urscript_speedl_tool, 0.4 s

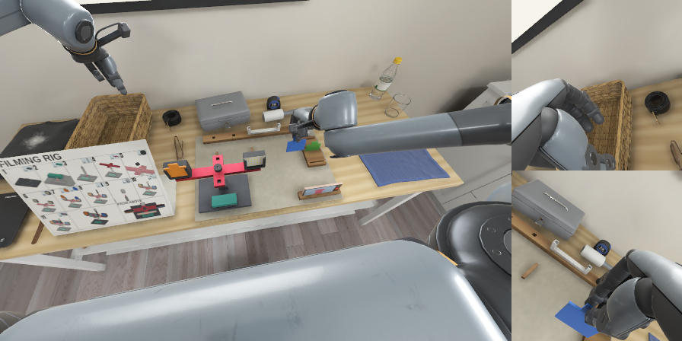R 136 462 417, -1 100 1, -16 -1 99, 0, tips 17 38 123, 24 52 125, 6 53 124, -14 42 57. L -405 340 508, 0 100 0, 64 0 -77, 40, tips 17 -18 123, 26 -75 124, 6 -75 125, -13 -40 67. Base. Head -10 58. Camera 699, 0 85 53, 100 0 0

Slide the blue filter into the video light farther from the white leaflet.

speedl(in_tool([0.201, 0.000, -0.123, -0.06, 0.03, 0.01]), a=5) # right
rq_move(255) # right
set_thumb([0.000, 0.000, 0.000]) # right
set_index([0.000, 0.000, 0.000]) # right
set_middle([0.000, 0.000, 0.000]) # right
set_ring([0.000, 0.000, 0.000]) # right
speedl(in_tool([0.000, 0.000, 0.000, 0.00, 0.00, 0.00]), a=5) # left
rq_move(149) # left
set_thumb([0.000, 0.000, 0.000]) # left
set_index([0.000, 0.000, 0.000]) # left
set_middle([0.000, 0.000, 0.000]) # left
set_ring([0.000, 0.000, 0.000]) # left
set_base([0.000, 0.000, 0.000])
set_head([0.00, 0.00])
